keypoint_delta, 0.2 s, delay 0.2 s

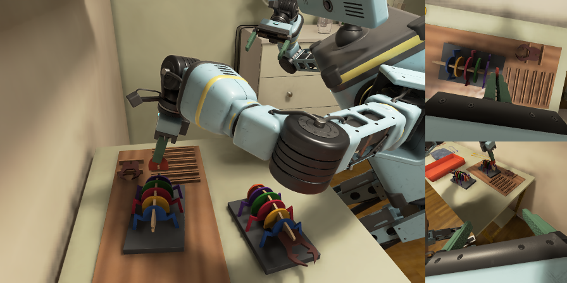R 181 251 1097, -45 60 -66, -87 -13 47, 110. L -125 387 621, -31 95 -2, -7 -1 100, 4. Base. Camera 519, 0 49 87, 100 -1 0

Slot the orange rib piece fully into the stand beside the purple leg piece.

R500500500 L500504500500499495499499504 B500500500
